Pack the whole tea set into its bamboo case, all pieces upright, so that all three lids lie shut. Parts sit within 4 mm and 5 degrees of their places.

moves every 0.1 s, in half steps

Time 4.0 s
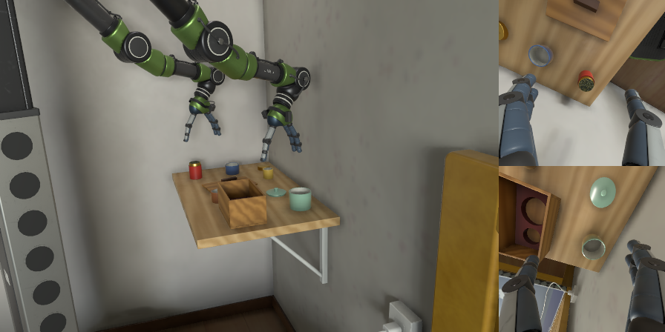C515 R521579575500600500575500566126t500425646i512574647m488574647e473493533 L449579658500600500425500434126t500575645i512426647m488426647e400493616

R497498496 L496498498t500499500i500501500m500501500
R504500488501502498500 L498496499501504498500t500491500i500509500m500509500
R512506472504506497500 L504496502502510496500t500488500i500512500m500512500
R526512444505514494500 L510494503502520492500t500489500i500511500m500511500
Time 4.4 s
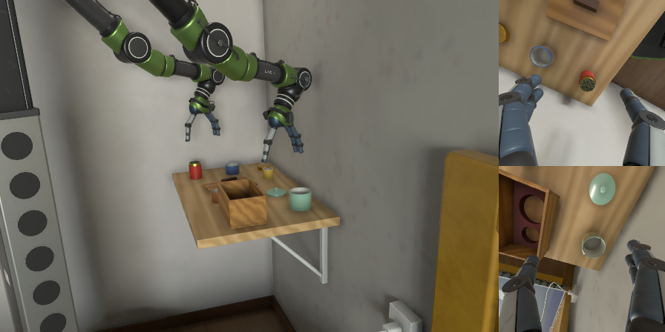C515 R523580573501600501577499564126t500425646i512574647m488574647e473494532 L449579659501600500422501437113t500566646i512436647m488436647e400494616

R537518414507520490500 L517492506504528488500t500489500i500511500m500511500
R541520389508526488500 L522490509505536487500t500489500i500511500m500511500
R540520374508528488500 L524490510505542487500t500489500i500511500m500511500
R532518366506530488500 L525488508504544488500t500489500i500511500m500511500
